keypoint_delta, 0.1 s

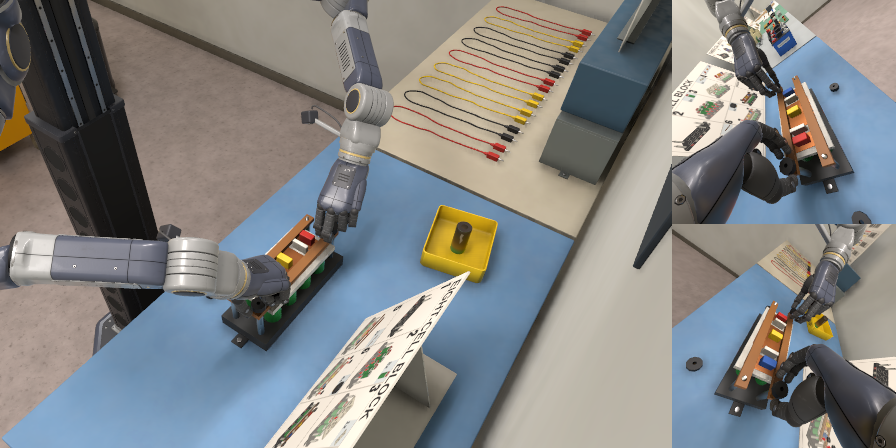R -90 773 535, 0 100 0, 69 1 72, 31, tips 15 24 125, 24 69 125, 6 70 125, -10 40 66, -21 39 60. L 31 773 717, 0 100 1, 37 -1 93, 31, tips 15 -24 124, 24 -70 125, 6 -70 125, -10 -40 66, -22 -39 59. Base. Camera 889, 4 73 68, 100 -5 0

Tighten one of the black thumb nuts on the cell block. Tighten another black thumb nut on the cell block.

R499500500515500487491500514t500500500i500500500m500500500r500500500l500500500 L501500500484500502516499495t500500500i500501500m500500500r500500499l500500500 B500500500
